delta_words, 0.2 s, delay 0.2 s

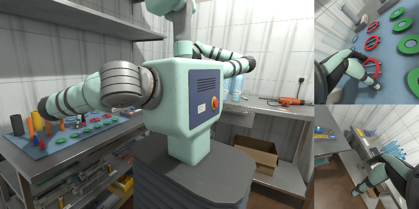R 252 79 1074, 0 100 1, 20 -1 98, 81, tips 13 -10 103, 18 89 104, 3 90 105. L -457 372 859, 0 100 0, 6 0 -100, 80, tips 13 7 104, 20 -86 105, 5 -85 105. Base. Camera 393, 1 26 97, 100 -3 0

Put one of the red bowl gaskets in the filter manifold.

R right 0 L left 1 up 1 close 23t500489501i500510500m500512500
